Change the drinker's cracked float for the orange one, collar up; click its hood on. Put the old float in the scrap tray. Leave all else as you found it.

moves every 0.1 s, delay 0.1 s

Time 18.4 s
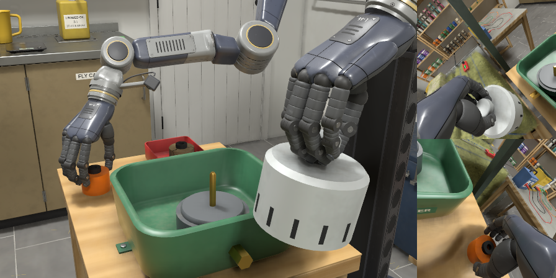C521 R446593447500600500456500410059t515511624i521585625m504587625r488585622l473583611e528541497 L532543359500600500594500534023t515471623i521434625m504433625r488438622l472436610e619516407

Rt500503500i500496500m500496500r500496500
Rt500504500i500495500m500489500r500489500l499496498
Rt500504500m500489500
Rt500499500i500495500m500501500r500495500l500496498
Ri500495500m500503500r500498500l500499499
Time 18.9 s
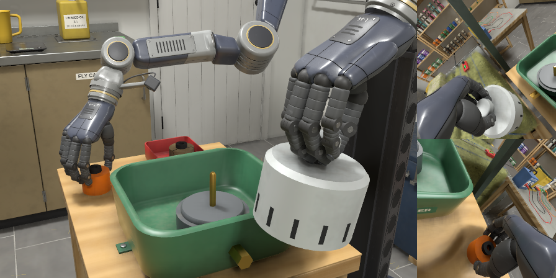C521 R446593447500600500456500410052t515512625i521578625m504579626r488575622l472579609e528541497 L532543359500600500594500534023t515471623i521434625m504433625r488438622l472436610e619516407

Ri499500500m500499500r500498500l500496500
Rt500508500i500498500m500495500
Rt501515498i500495499m500493499
Rt501519498i500491499m500494499
hold
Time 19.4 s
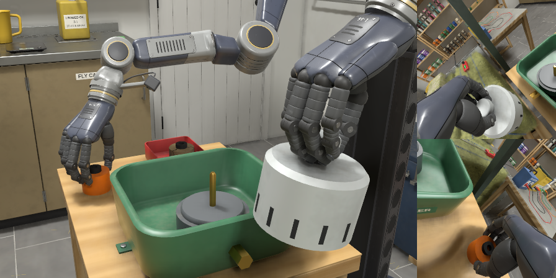C521 R446593447500600500456500410049t515514624i521578625m504579626r488573622l472575609e528541497 L532543359500600500594500534023t515471623i521434625m504433625r488438622l472436610e619516407

Rt501518497i499489498m500492498r500498500l500498500
hold
hold
R500488501i500490499
R501476501e499491493
R502463500500499500500e501488490
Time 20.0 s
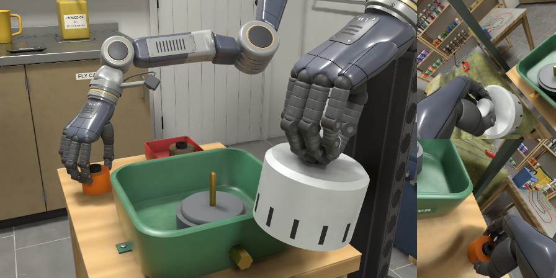C521 R446590447500600500456500410049t515514624i521577625m503579625r488572622l472573609e528539495 L532543359500600500594500534023t515471623i521434625m504433625r488438622l472436610e619516407

R505454498e501486488
R510450493e503485487
R517452488500499500500e507485487
R525458482
R531466477
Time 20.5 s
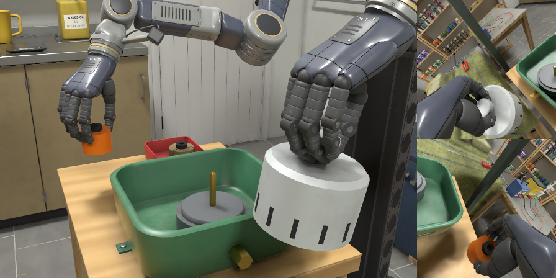C521 R451566443500600499458499409048t516514624i521577625m503579625r488572622l472573609e532533489 L532543359500600500594500534023t515471623i521434625m504433625r488438622l472436610e619516407

R536476473
R540484471500499500500
R541492469e525497494 Lt501483495m501505498
R542497469e525498495
R542499469500499500500e523498496
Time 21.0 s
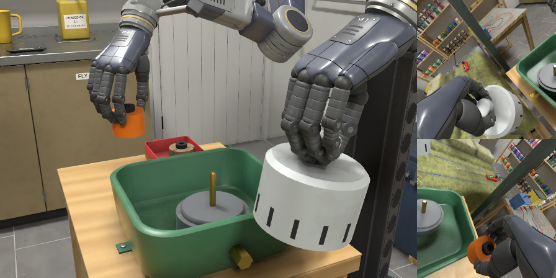C521 R472556427500600500459500409048t516514624i521577625m503579625r488572622l472573609e546531485 L532543359500600500594500534023t515471623i521434625m504433625r488438622l472436610e619516407

R542500469
R542499469t500518497
R541500470
R536502474500499500500
R530505478
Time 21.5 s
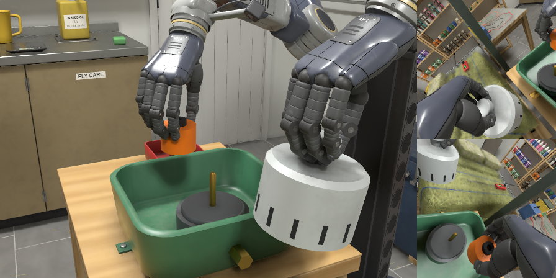C521 R495557409500600500460500409048t515514624i521577625m503579625r488572622l472573609e557531484 L532543359500600500594500534023t515471623i521434625m505433625r488438622l472436610e619516407

R522507483
R516507489e506497499
R509504495
hold
hold
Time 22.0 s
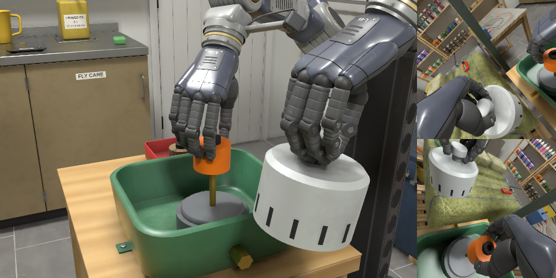C521 R504560401500600500460500408048t515514624i521577625m503579625r488572622l472573609e560530484 L532544359500600500594500534023t515471623i521434625m505433625r488438622l472436610e619516407

hold
hold
hold
R499499503
hold
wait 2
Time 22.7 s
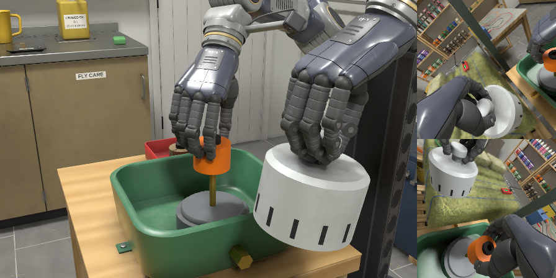C521 R504560402500600500460500408048t515514624i521577625m503579625r488572622l472573609e560530484 L532543359500600500594500534023t515471623i521434625m505433625r488438622l472436610e619516407

R501503501
R502507501
R502509501
R501510502
R500514502
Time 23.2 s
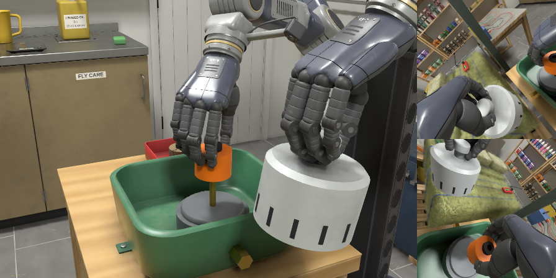C521 R504564401500600500460500408048t515514624i521577625m503579625r488572622l472573609e560532485 L532543359500600500594500534023t515471623i521434625m505433625r488438622l472436610e619516407

R499518502
R499521502
R500521502
R501517502
R501512502
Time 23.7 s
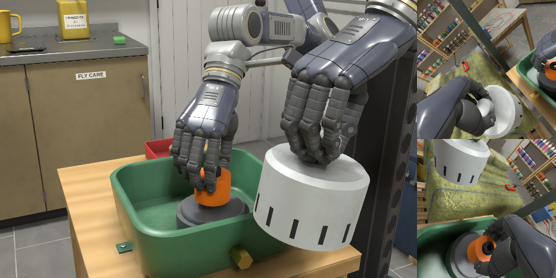C521 R504575402500600500460500408048t515514624i521577625m503579625r488572622l472573609e559536488 L532544359500600500594500534023t515471623i521434625m505433625r488438622l472436610e619516407

R500506501
hold
Rm501492498r500497499
hold
Rt500514498i500492499m501494499r500498500
Rt500505500i500497500m500498500r500500501
Rt500499500i500501500m499501500r500502500l500501500
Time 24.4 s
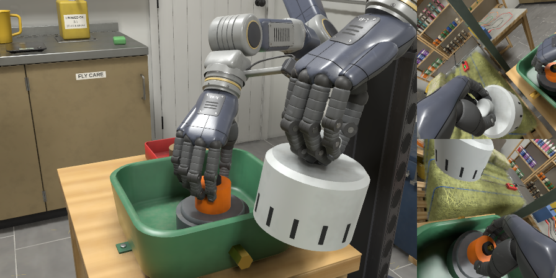C521 R504576401500600500460500408049t515514624i521577626m504579626r487571622l472573609e559537488 L532544359500600500594500534023t515471623i521434625m505433625r488438622l472436610e619516407

Rt500498500i500502500m499502500r500503500l500503500
Rt500497500i500504500m500504500r500505500l500504500
Rt500496500i500505500m500504500r500505500l500505500
Rt500496500i500506500m500504500r500512500l501510500
Rt500498500l501508500
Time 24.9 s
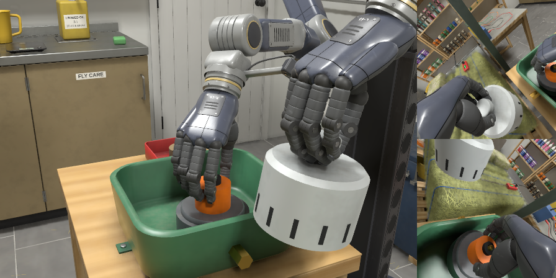C521 R504576401500600500460500408059t515509624i522583626m503584626r487579622l472580609e559537488 L532544359500600500594500534023t515471623i521434625m505433625r488438622l472436610e619516407

Rm501501500
Rl500503500
R500497502t500497500i499504500m500504500r500504500l499506499
R500489502t500494500i499507500m500507500r500507500l499508498
R500477502
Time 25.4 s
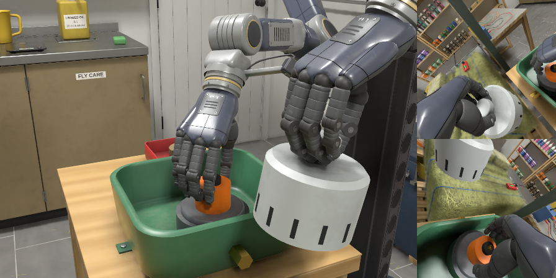C521 R504575401500600500460500408068t515506625i521589626m504588626r487589622l472590608e559536488 L532543359500600500594500534023t515471623i521434625m505433625r488438622l472436610e619516407

R500465505500501500500i500503500l500503499e503487492
R499459511500502500500e505486492 L499498504
R495470528500503499500e507499500 L494498511500501499500
R491485544e509513509 L487499521500502498500
R489496553500502500500e508519514 L479498533500503497500
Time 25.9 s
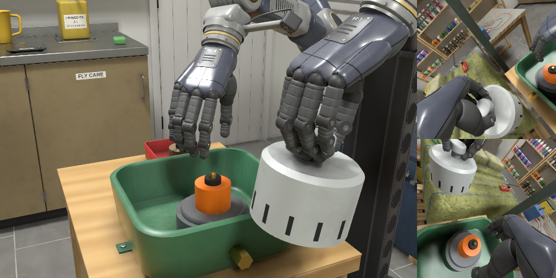C521 R502559412500600500457500410074t515502624i521592626m504591626r487592622l472593607e563535488 L529544363501600500595499533023t515471623i521434625m505433625r488438622l472436610e618516407

R489498554500502500500 L473498542500504496500
R489500554501502500500 L471499547500505495500
R490500554501502499500 L471499547500505495500
R490500554501502499500 L471499547500505495500e474493506
R490500553501502500500 L471500546500505496500e472492507
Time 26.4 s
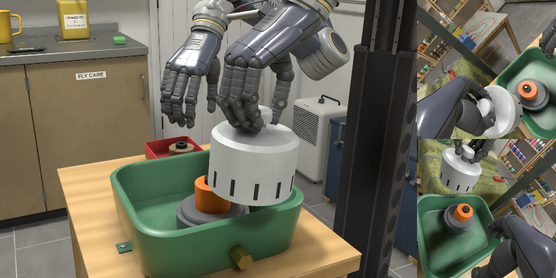C521 R497559441500600500453500412074t515502624i521592626m504591626r487592622l472593607e565546497 L514543387510600500597491524023t515471623i521434625m505433625r488438622l472436610e606515409

R490500551500502500500 L473504544500505496500e473495509
R491500547500502500500 L476511538500504496500t503483495i499509498
R493499537e496505504 L485523525
R495499525501501500500 L494532511500501500500
R499500512 L500531503
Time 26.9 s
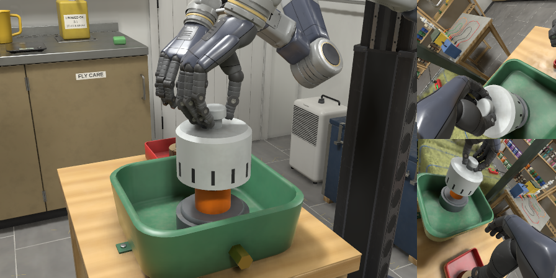C521 R492558462500600499451499413074t515502624i521592626m504591626r487592622l472593607e564551501 L504553403515599499597485518023t516471623i521434625m505433625r488438622l472436610e597517414

L501523500
R501499501 L501511500
R500499501
hold
hold
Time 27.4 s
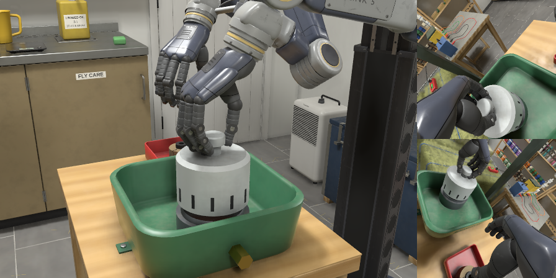C521 R492559463500600500451500413074t515502624i521592626m504591626r487592622l472593607e563551502 L504560403515599499597486518023t516471623i521433625m505433625r488438622l472436610e598521415

L501499501t500483495i499510497
hold
R501500500
R502500500 L501499500
hold
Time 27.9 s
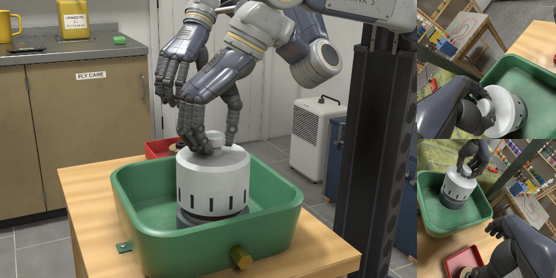C521 R492559463500600500451500413074t515502624i521592626m504591626r487592622l472593607e564551502 L504560403515599499597486518023t515471624i521434625m505432625r488438622l472436610e598521415

hold
hold
L501505502
L501511502
L501513502
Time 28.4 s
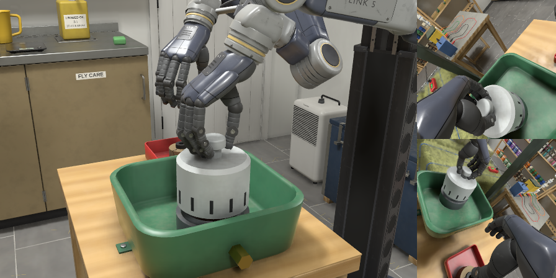C521 R493559463500600500451500413074t515502624i521592626m504591626r487592622l472593607e564551502 L504562403515599499597486518023t515471624i521434625m505432625r488438622l472436610e598522415

L501512502
L500511501
L501511501499500499500
L502516501
L503519500e500504502
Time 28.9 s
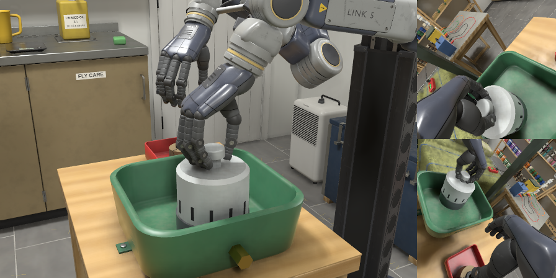C521 R493558463500600500451500413074t515502624i521592626m504591626r487592622l472593607e564551502 L503566403513599498598488518022t515472624i521436624m505434624r488438622l472436610e598524416

L504519500e501503501
hold
R499500499
hold
L505517500
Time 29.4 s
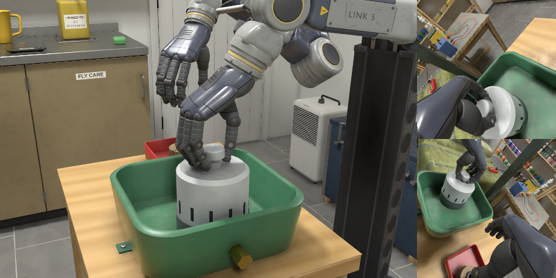C521 R493559463500600500451500413074t515502624i521592626m504591626r487592622l472593607e564551502 L503566403512599498598489519021t515473624i521437623m505435624r488438622l472436610e599524416

L505511500
L505505500
L504501500
L504497501
hold
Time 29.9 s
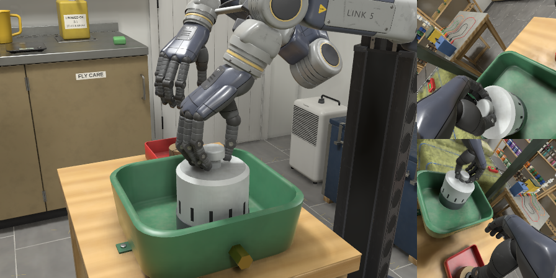C521 R492559463500600500450500413074t515502624i521592626m504591626r487592622l472593607e564551502 L504565403514599499597486518022t516472624i521435624m505434625r488438622l472436610e599523416

Lt501484495i500509498m500505498
hold
hold
L502496501
L502495501
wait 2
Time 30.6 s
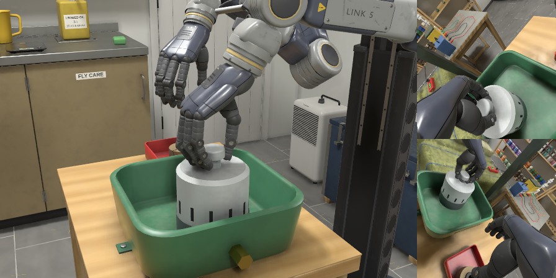C521 R492559463500600500451500413074t515502624i521592626m504591626r487592622l472593607e564551502 L504565403515599498597486518022t516471624i521435625m504433625r488438622l472436610e599523416

L502496501t500492498i500505499m500503499
L502497501t500501500i500501500m500501500
Lt500502500i500499500m500499500r500498500l500498500
Lt500503500i500497500m500497500r500497500l500497500
Lt500503500i500497500m500497500r500495500l500495500
Lt500509500i500492500m500493500r500488500l500489500
Lt499508500i499491500m500492500r500488500l500488500
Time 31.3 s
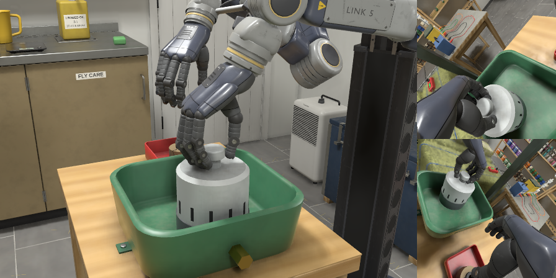C521 R493559463500600500451500413074t515502624i521592626m504591626r487592622l472593607e564551502 L504565403515599498597485518033t516476624i522429625m504428625r488432622l472430610e598523416

Li499492500m500495500
Li499498500m500499500
L501498501t500504500i500497500m500498500r500496500l501496499
L501490501t500512500i500488500m500489500r500488500l501488499
L501479501t500513500m500488500r500487500
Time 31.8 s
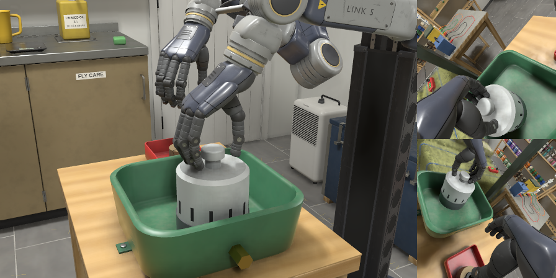C521 R492559463500600500451500413074t515502624i521592626m504591626r487592622l472593607e564551502 L504563403515599498597485518052t515486624i521419625m504420625r488419622l472416609e598522415

L503466500i500492500
L508459499l500498499e501480492
L521463494
L534474488
L541484485
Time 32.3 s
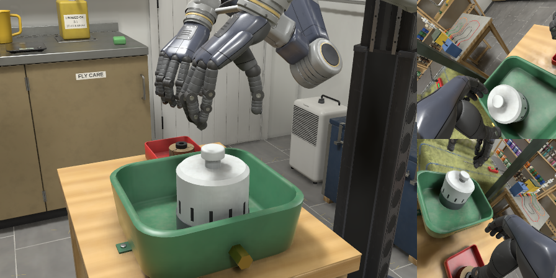C521 R492559463500600500451500413074t515502624i521592626m504591626r487592622l472593607e564551502 L513546400515599498597485518070t515496624i521411625m504411625r488410622l473412609e604516411

L541492486l499497499
L532496489
L521498493
L510498498e508499498
L503499501e503496498
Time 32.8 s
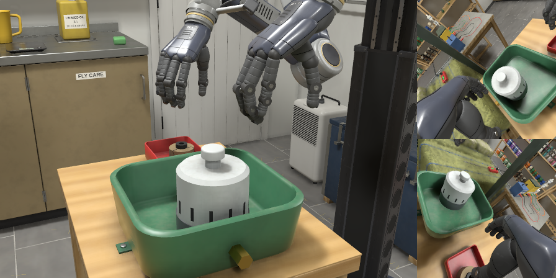C521 R493559463500600500451500413074t515502624i521592626m504591626r487592622l472593607e564551502 L527543394515599498597486518070t515496624i521411625m504411625r488410622l473411609e616518408

Le500497499
hold
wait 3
L499499502
hold
hold
